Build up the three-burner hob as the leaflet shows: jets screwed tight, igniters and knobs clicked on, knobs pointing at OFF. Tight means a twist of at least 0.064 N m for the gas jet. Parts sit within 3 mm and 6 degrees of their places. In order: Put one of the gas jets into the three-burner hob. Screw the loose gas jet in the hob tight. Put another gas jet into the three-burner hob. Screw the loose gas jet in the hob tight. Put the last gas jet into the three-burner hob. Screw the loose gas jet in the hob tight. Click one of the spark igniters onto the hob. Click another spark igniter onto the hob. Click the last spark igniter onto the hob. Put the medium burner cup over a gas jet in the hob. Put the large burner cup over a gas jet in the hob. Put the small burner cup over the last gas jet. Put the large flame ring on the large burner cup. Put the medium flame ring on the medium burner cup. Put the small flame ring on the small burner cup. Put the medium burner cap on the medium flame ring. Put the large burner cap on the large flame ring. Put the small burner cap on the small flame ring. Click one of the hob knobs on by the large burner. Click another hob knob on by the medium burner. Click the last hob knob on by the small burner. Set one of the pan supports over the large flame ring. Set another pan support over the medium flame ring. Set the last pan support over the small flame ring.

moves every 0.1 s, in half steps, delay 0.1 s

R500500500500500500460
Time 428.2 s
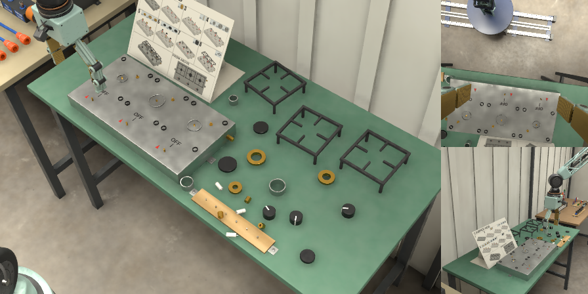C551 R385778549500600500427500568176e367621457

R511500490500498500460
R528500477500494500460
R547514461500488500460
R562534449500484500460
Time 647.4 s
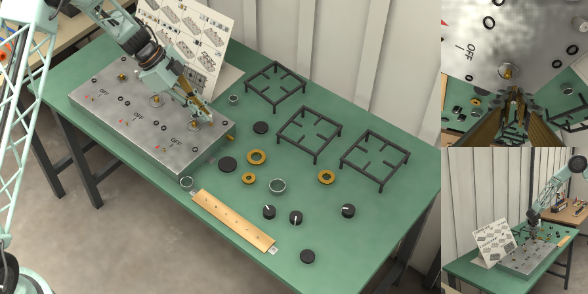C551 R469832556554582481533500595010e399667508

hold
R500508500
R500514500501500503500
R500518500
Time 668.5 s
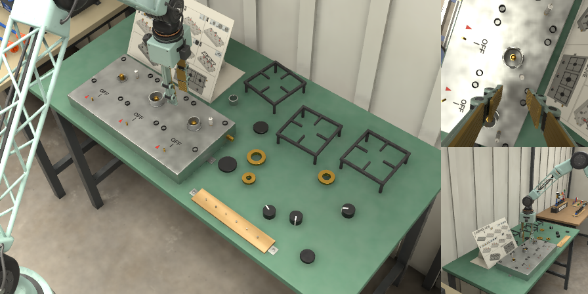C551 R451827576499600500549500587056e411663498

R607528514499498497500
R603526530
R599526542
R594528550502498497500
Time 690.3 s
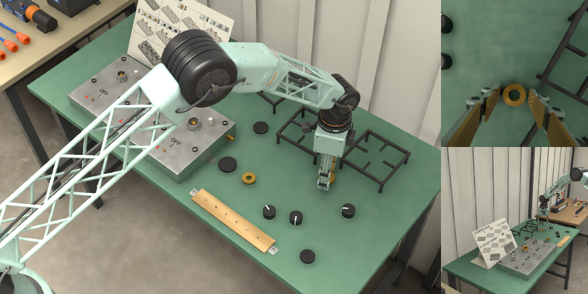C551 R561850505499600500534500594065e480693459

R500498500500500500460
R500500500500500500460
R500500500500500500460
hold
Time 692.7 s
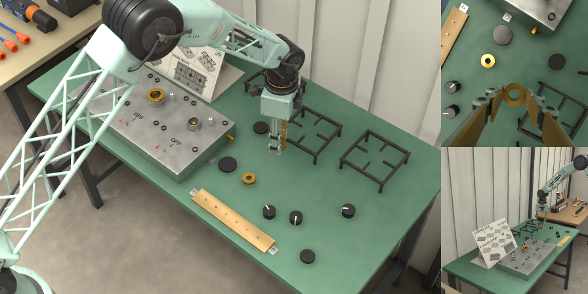C551 R523828523498600501535500594049e455668467

R402492548503500507500
R402490548503500507500
R404490546
R402490548500500507500
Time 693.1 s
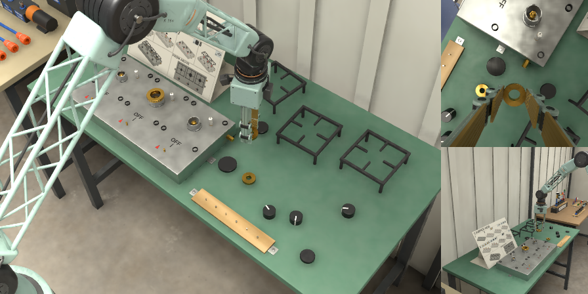C551 R502826533496600502534499594049e444662472

R401488550
R404490549503500507500
R402490548503500507500
R405490547
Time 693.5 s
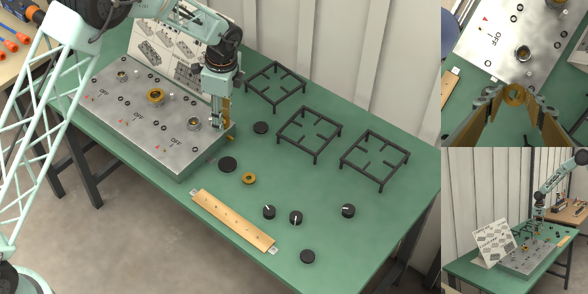C551 R481824544494600503535500594049e433657478

R409498545501500506500
R419508540501500506500
R448524527
R478534512
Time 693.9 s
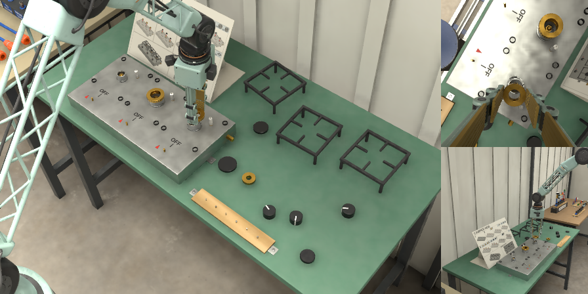C551 R463825552492600503535500594049e422655483

R496528502
hold
R501498498502500501500
hold
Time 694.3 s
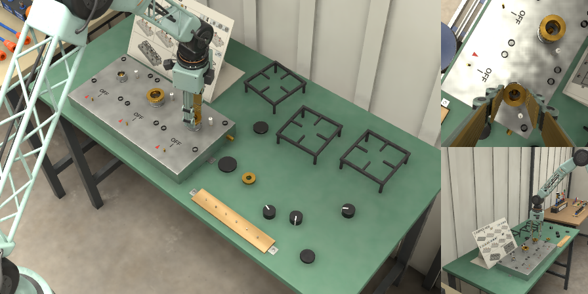C551 R461829553490599504535500594049e423658486

hold
R501502503
R501506503
R500508500
R500506500
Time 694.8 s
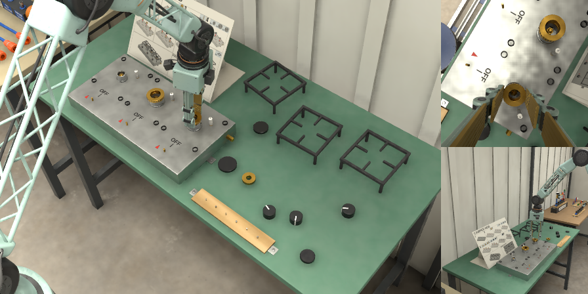C551 R461830553490599504535500594049e423658486

R500504500499500494500
R498504499496500491500
R496504500494500487500
R497504501494500487500
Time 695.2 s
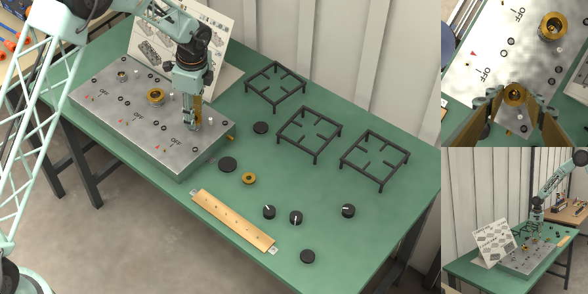C551 R461831553493600503535500594049e422658487

R496502502496500491500
R499502502
hold
hold
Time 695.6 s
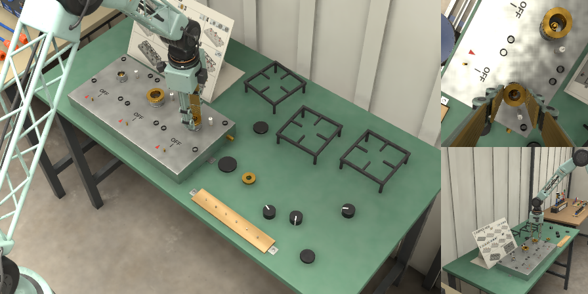C551 R461832554500600500534500594049e419658489

R501502498500500500512
hold
hold
hold
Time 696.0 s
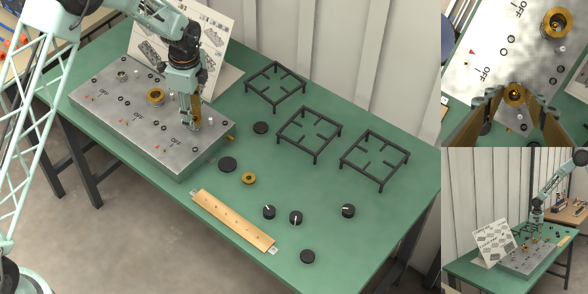C551 R461832553500600500534500594060e419658489

R500484500
R500460500
R512448484500500500505
R533458462
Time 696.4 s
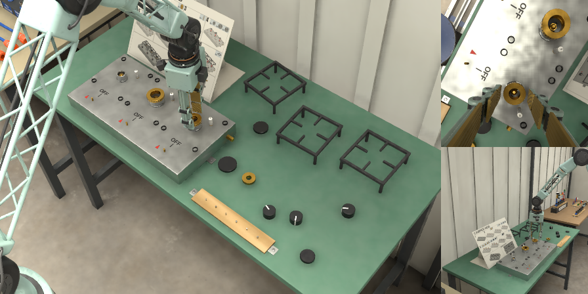C551 R461828553500600500534500594061e418656487

R553482441
R562508430
R565528428
R567534426
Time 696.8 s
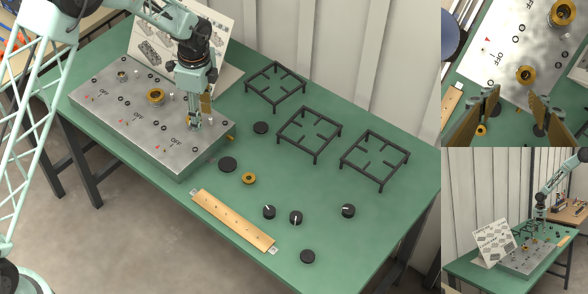C551 R471823542500600501534499594066e422652479

R565532425
R564530426
R564530426
R564530426
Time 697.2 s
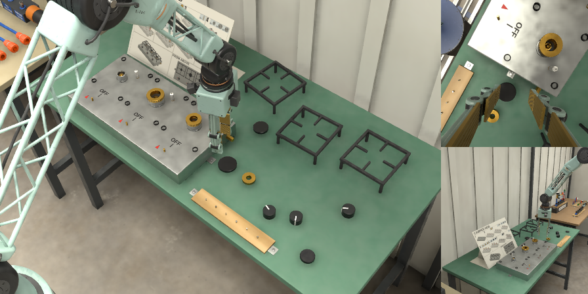C551 R485831527499600501534500594066e434654472

R564534429
R561536432
R548538445
R528542470
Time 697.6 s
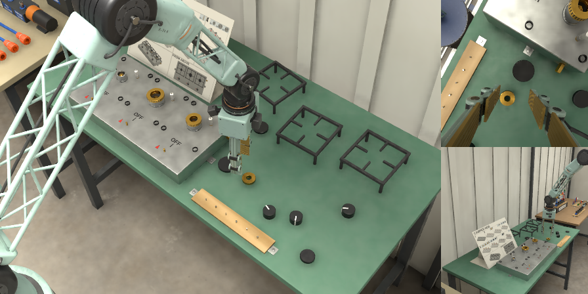C551 R498838511498600501534500594066e446658466

R512536488
hold
R500500500
hold
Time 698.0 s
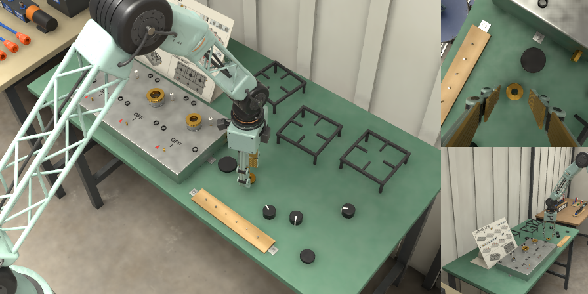C551 R502844507499600500534500594066e451662465

hold
R497514501498500499490
R499526502
R499532502500500500500
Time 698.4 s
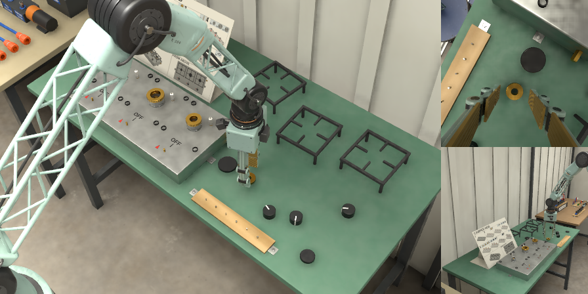C551 R502845507500600500534500594066e451663466

R500522500
R500512500
hold
hold
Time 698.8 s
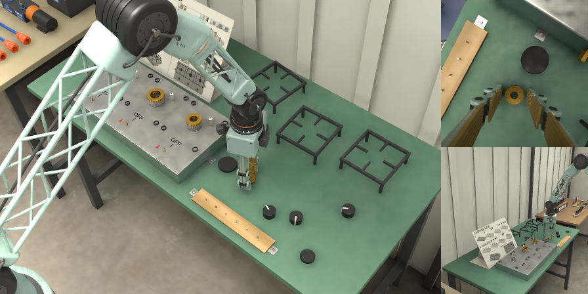C551 R502850507500600500534500594056e453666468

R500500500500500500460
R500500500500500500460
R500500500500500500460
R500500500500500500460
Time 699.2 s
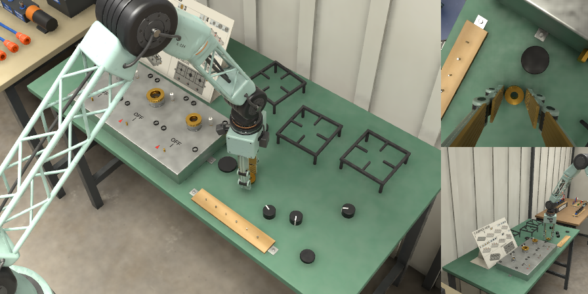C551 R502850507500600500534500594043e453666468

R500500500500500500490
R500500500500500500490
R500500500500500500490
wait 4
R499468502
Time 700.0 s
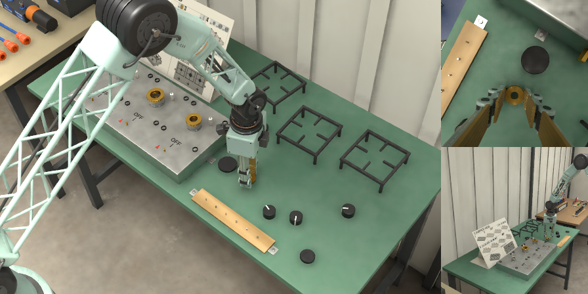C551 R502850507500600500534500594040e453666468

R495436504
R485408512
R475404525
R457412544
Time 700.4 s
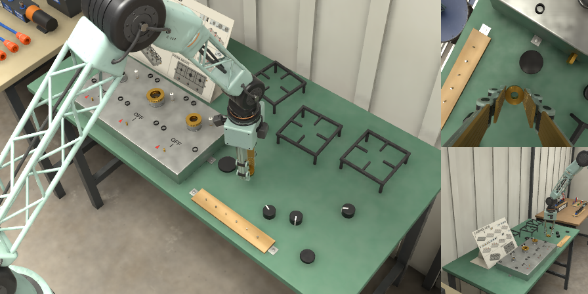C551 R501839508501600501534499594040e447658464

R442430561498500503500
R432458573499498506500
R424476578499498506500
R419492582500498507500
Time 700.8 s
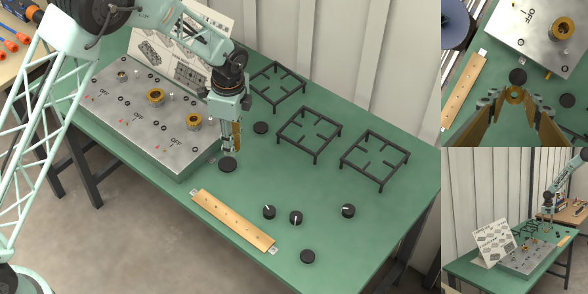C551 R489823520499600499534501594040e434650467

R417500583
R419502582501498506500
R419500582503500507500
R419500582503500507500
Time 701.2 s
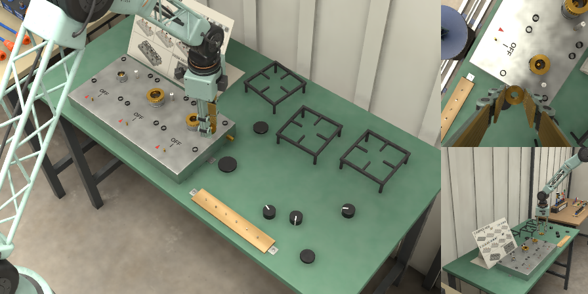C551 R472822537497600498533503594040e424651477

R419500582
R419502582502498504500
R419502582504498505500
R421502583504500505500
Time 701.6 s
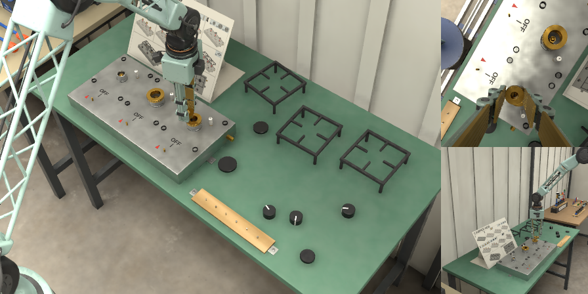C551 R455822554495600497533504594040e415654487

R419500582504500505500
R419502582504500505500
R419502582504500505500
R421502583504500505500
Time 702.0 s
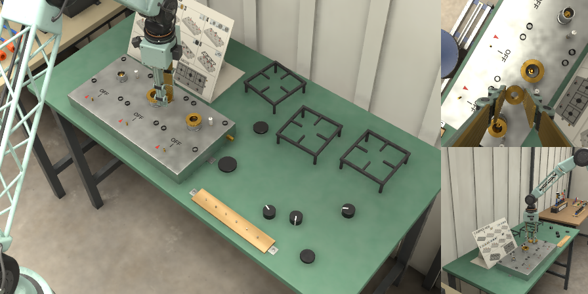C551 R437822572493600498532504595040e406657496

R419500582506500506500
R419502582507502504500
R420500580507502504500
R421500583507502504500
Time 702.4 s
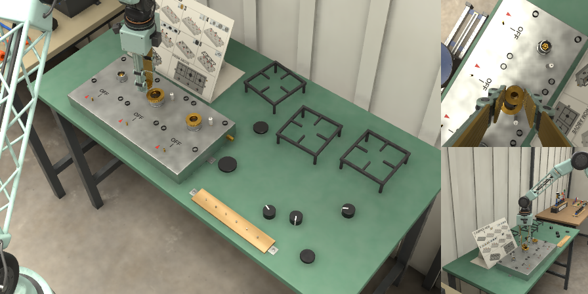C551 R420822589490600500533503594040e397662505

R421502583507502504500
R424508578507502504500
R432516569507502504500
R457530547
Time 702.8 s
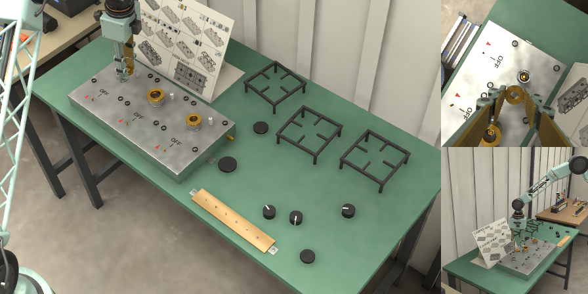C551 R403823606489599502534502594040e387668513

R482540522
R497528505505500503500
hold
R503498499
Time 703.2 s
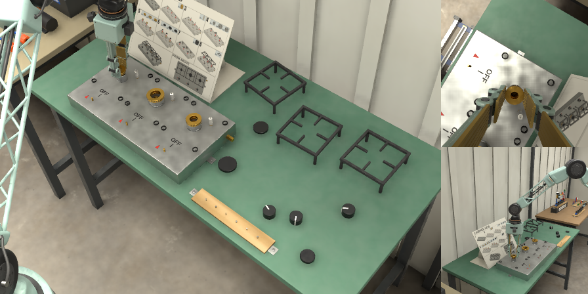C551 R397829613487599504534501594040e385674518

hold
hold
hold
R500502500
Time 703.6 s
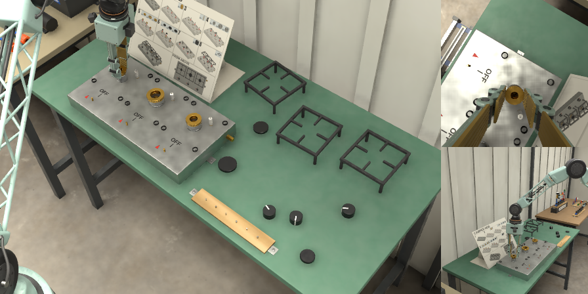C551 R397829612487599505534500594040e386674518

R500506500
R502508501499500502500
R502506501498500499500
R499504502497500493500
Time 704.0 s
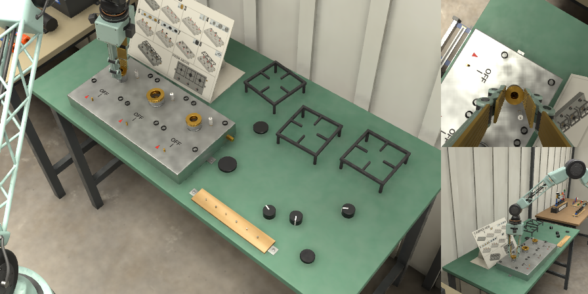C551 R397831613487599504534501594040e386674518

R497504501495500485500
R497506501494500480500
R496506502493500481500
R496504502496500488500
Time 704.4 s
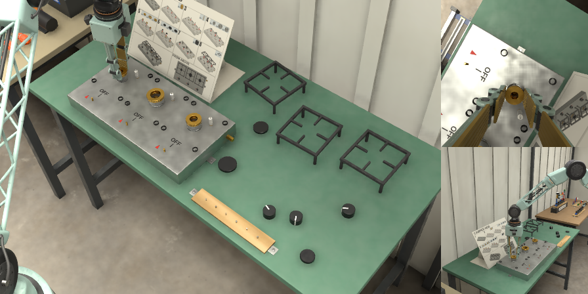C551 R397832613496600501534501594040e382675520

R500502500
hold
hold
R500500500500500500511
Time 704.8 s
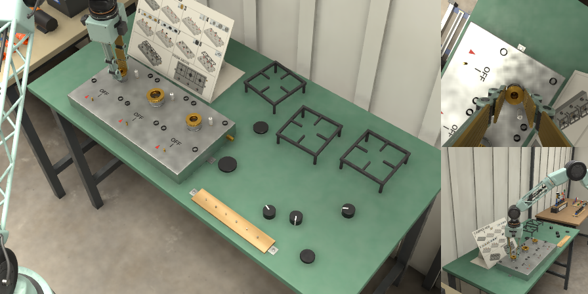C551 R397832613500600500534500594040e379676521

hold
hold
hold
hold
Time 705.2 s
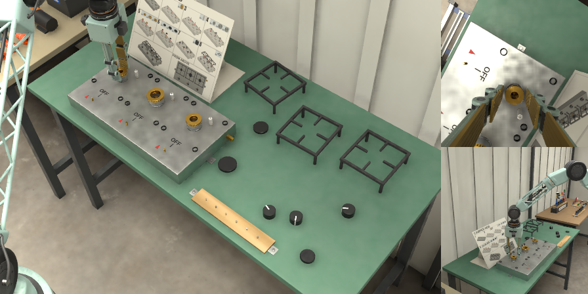C551 R397832613500600500534501594051e379676521

hold
R500496500
R500472500
R505448496500500500524
R531440484
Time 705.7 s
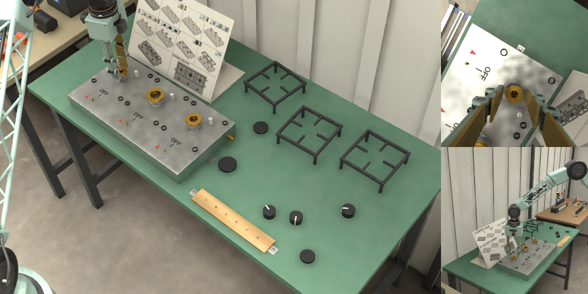C551 R397828613500600500534500594051e379675520

R563452470
R586478459
R595498455
R598512455
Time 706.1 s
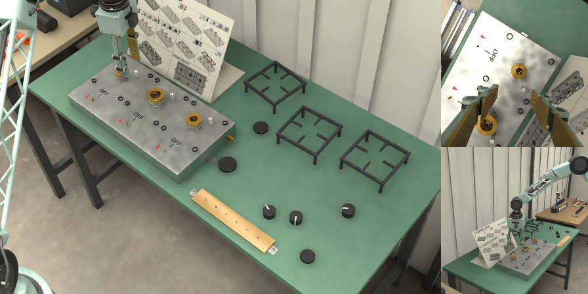C551 R411820606500600500534500594076e384668513

R598514455
R596512454
R596512454
R596512454
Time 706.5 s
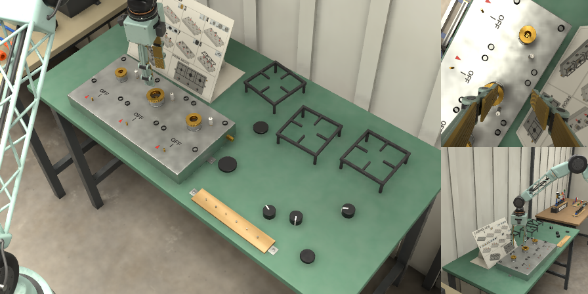C551 R432823596499600500534500594076e397667509

R598512455
R598512455
R596510454
R596512454
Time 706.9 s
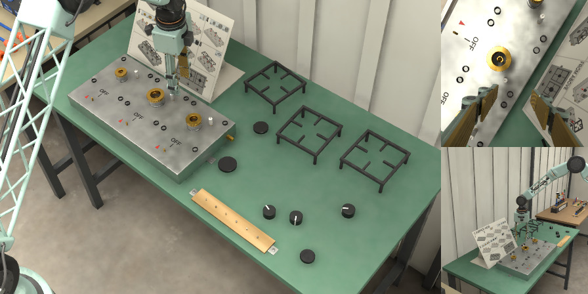C551 R453825587499600500534501594075e410668504

R598512455
R598512455
R596510454
R596510454
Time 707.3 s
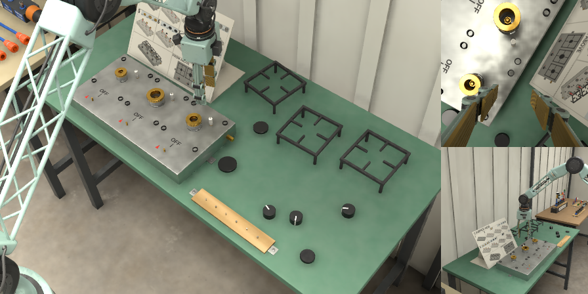C551 R474828577499600500534501594076e423671499

R598512455
R598514455
R595512455
R593514456
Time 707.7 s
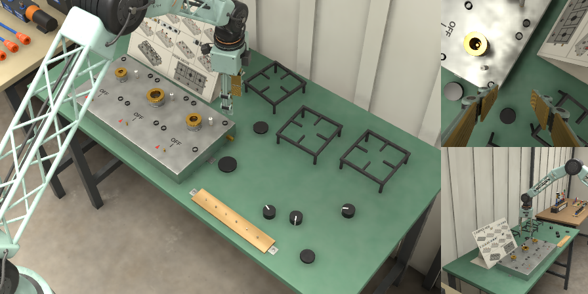C551 R495830567499600500534501594076e435675494

R586522459
R569538467
R549550478
R526556488
